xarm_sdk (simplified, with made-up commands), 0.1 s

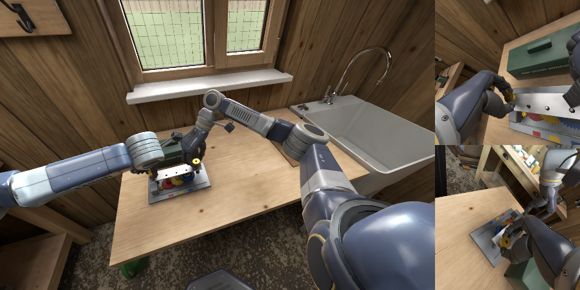R 506 -69 87, -1 0 -100, -38 93 0, 19, tips 14 30 123, 23 64 125, 6 64 124, -10 40 63, -21 39 57. L 503 96 87, 0 0 -100, -87 -50 0, 19, tips 15 -30 124, 24 -65 125, 6 -65 125, -10 -40 64, -21 -39 58. Base. Head -18 43. Camera 114 -27 542, 69 -23 -69, -31 -95 0
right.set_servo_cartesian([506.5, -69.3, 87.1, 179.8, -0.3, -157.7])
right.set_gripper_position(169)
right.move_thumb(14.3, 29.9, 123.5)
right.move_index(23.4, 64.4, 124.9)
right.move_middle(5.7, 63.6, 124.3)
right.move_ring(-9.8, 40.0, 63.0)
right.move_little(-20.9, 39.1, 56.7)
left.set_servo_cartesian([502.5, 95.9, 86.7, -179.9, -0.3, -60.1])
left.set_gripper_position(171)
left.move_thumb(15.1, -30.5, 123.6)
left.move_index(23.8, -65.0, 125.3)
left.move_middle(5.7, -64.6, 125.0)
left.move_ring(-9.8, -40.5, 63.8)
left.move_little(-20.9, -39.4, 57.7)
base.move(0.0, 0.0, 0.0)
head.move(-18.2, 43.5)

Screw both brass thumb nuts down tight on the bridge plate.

right.set_servo_cartesian([506.9, -69.3, 87.3, 180.1, 0.0, -168.2])
right.set_gripper_position(37)
right.move_thumb(17.3, 46.9, 118.5)
right.move_index(22.4, 55.4, 122.9)
right.move_middle(5.7, 56.7, 122.3)
right.move_ring(-9.8, 40.0, 60.0)
right.move_little(-20.4, 40.2, 54.6)
left.set_servo_cartesian([502.8, 95.8, 87.0, -180.0, -0.2, -70.6])
left.set_gripper_position(38)
left.move_thumb(18.1, -53.5, 115.6)
left.move_index(21.8, -51.0, 121.3)
left.move_middle(5.7, -51.6, 120.0)
left.move_ring(-9.8, -40.5, 61.7)
left.move_little(-20.0, -39.3, 55.4)
